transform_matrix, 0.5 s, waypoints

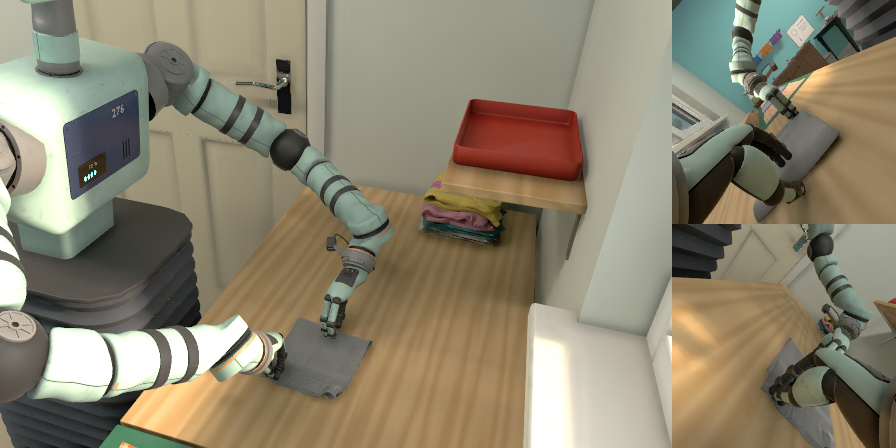R 433 -98 12, 5 12 -99, 11 99 12, 0, tips 12 41 104, 19 40 105, 3 39 105. L 500 40 18, -2 -28 -96, 11 95 -28, 29, tips 12 -19 104, 18 -61 105, 4 -60 105. Base. Camera 727 -720 723, -25 82 -52, 95 30 2
right matrix: -0.993 0.105 0.049 0.433 0.110 0.987 0.119 -0.098 -0.036 0.124 -0.992 0.012; gripper: 0.000; thumb: 0.012 0.041 0.104; index: 0.019 0.040 0.105; middle: 0.003 0.039 0.105
left matrix: -0.993 0.113 -0.016 0.500 0.113 0.954 -0.278 0.040 -0.016 -0.278 -0.960 0.018; gripper: 0.029; thumb: 0.012 -0.019 0.104; index: 0.018 -0.061 0.105; middle: 0.004 -0.060 0.105
base: 0.000 0.000 0.000

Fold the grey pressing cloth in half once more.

right matrix: -0.993 0.106 0.047 0.435 0.111 0.987 0.118 -0.090 -0.034 0.123 -0.992 0.011; thumb: 0.013 0.033 0.105; index: 0.017 0.046 0.106; middle: 0.003 0.046 0.106
left matrix: -0.993 0.114 -0.017 0.500 0.114 0.954 -0.278 0.040 -0.015 -0.278 -0.960 0.017; gripper: 0.030; thumb: 0.013 -0.018 0.104
